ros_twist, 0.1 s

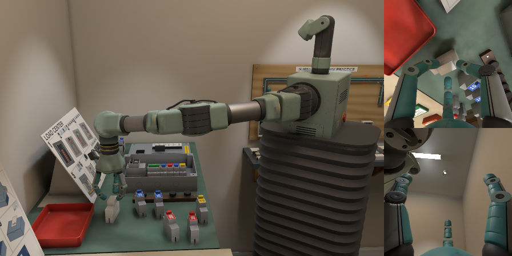R 205 -202 345, -1 15 99, 90 -43 8, 142, tips 0 -82 147, 71 41 147, -71 41 147. L 500 619 79, 0 0 -100, 49 -87 0, 39, tips 0 27 146, 24 -14 147, -24 -14 147. Base. Camera -259 1302 604, 52 -80 -29, -84 -55 1

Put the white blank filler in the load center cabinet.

right_twist: {linear: {x: 0.000, y: 0.000, z: 0.000}, angular: {x: 0.00, y: 0.00, z: 0.00}}
right_gripper: {position: 0.142}
right_thumb: {thumb_x: 0.000, thumb_y: 0.000, thumb_z: 0.000}
right_index: {index_x: 0.000, index_y: 0.000, index_z: 0.000}
right_middle: {middle_x: 0.000, middle_y: 0.000, middle_z: 0.000}
left_twist: {linear: {x: -0.005, y: 0.008, z: -0.005}, angular: {x: 0.00, y: 0.00, z: 0.00}}
left_gripper: {position: 0.019}
left_thumb: {thumb_x: 0.000, thumb_y: -0.080, thumb_z: 0.000}
left_index: {index_x: -0.060, index_y: 0.040, index_z: 0.000}
left_middle: {middle_x: 0.070, middle_y: 0.040, middle_z: 0.000}
cmd_vel: {linear: {x: 0.000, y: 0.000}, angular: {z: 0.00}}
